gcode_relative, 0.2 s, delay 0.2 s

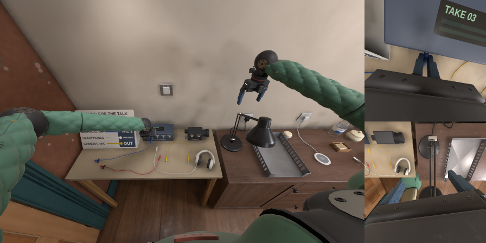R 639 -520 448, 0 0 -100, 0 -100 0, 110. L 823 62 61, 21 -5 -98, -22 -97 0, 11. Base. Camera 141 -24 875, 70 -17 -70, -24 -97 0

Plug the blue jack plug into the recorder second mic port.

T1 G91 G1 X0.3 Y0.0 Z-0.2
T2 G91 G1 X0.0 Y0.0 Z0.0 A0.0 B0.0 C0.0 S0.0
